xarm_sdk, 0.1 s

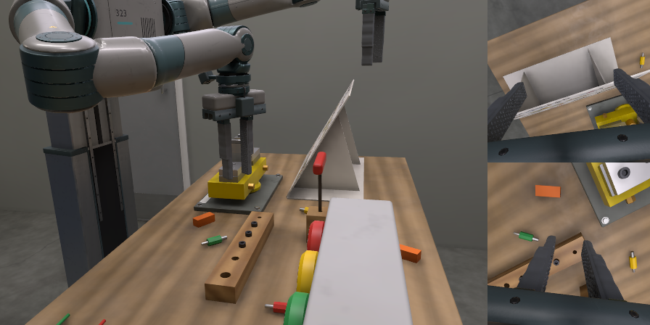R 506 -161 129, -1 0 -100, 42 91 0, 39. L 706 218 338, 0 0 -100, 0 -100 0, 128. Base. Camera 915 -899 387, -45 85 -27, 89 46 -4
right.set_servo_cartesian([505.7, -161.2, 129.3, -179.9, -0.5, 154.9])
right.set_gripper_position(256)
left.set_servo_cartesian([706.3, 217.9, 338.4, -180.0, 0.1, 0.0])
left.set_gripper_position(850)
base.move(0.0, 0.0, 0.0)

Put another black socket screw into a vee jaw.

right.set_servo_cartesian([549.5, -219.3, 112.5, -180.1, -0.2, 170.4])
left.set_servo_cartesian([706.4, 217.9, 338.6, -179.9, 0.1, 0.0])
base.move(0.1, 0.0, 0.0)
